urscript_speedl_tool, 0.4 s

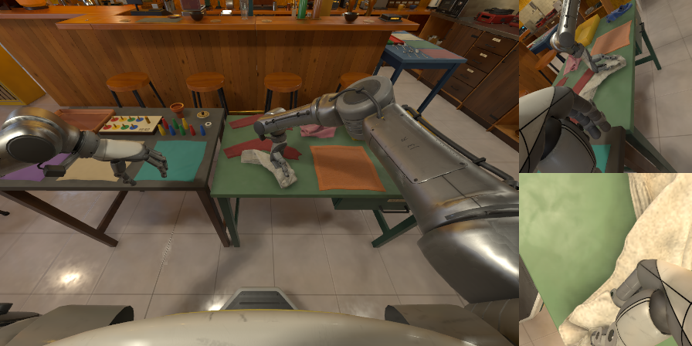R 112 577 473, 44 50 -75, -26 86 43, 0, tips 17 40 135, 24 55 136, 7 55 136, -12 52 132. L -341 415 328, 0 100 0, -87 0 -50, 69, tips 12 -8 134, 25 -94 135, 7 -93 135, -11 -94 131. Base. Head 0 50. Camera 1415, 0 77 64, 100 0 0

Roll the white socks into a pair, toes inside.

speedl(in_tool([-0.001, -0.014, -0.004, 0.01, -0.01, 0.02]), a=5) # right
rq_move(239) # right
set_thumb([-0.005, -0.040, 0.009]) # right
set_index([0.001, 0.040, 0.006]) # right
set_middle([0.001, 0.035, 0.004]) # right
set_ring([0.000, 0.026, -0.001]) # right
speedl(in_tool([0.000, 0.000, 0.000, 0.00, 0.00, 0.00]), a=5) # left
rq_move(85) # left
set_thumb([0.000, 0.000, 0.000]) # left
set_index([0.000, 0.000, 0.000]) # left
set_middle([0.000, 0.000, 0.000]) # left
set_ring([0.000, 0.000, 0.000]) # left
set_base([0.000, 0.000, 0.000])
set_head([0.00, 0.00])
